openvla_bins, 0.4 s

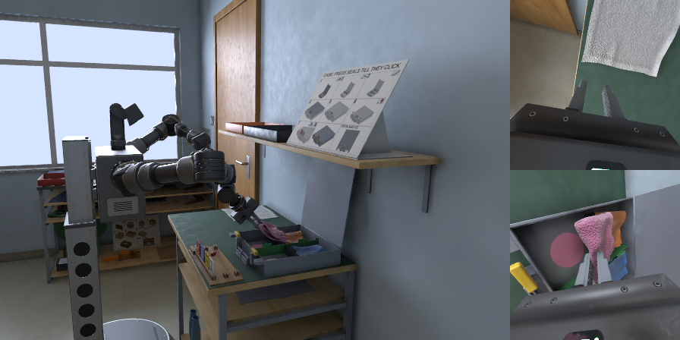R 18 229 1541, 63 68 36, 69 -71 14, 10. L -217 112 2072, 23 95 22, 35 13 -93, 30. Base. Camera 1381, 1 -99 -17

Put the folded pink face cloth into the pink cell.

111 143 124 124 127 138 20 128 128 128 128 128 128 68 128 128 128
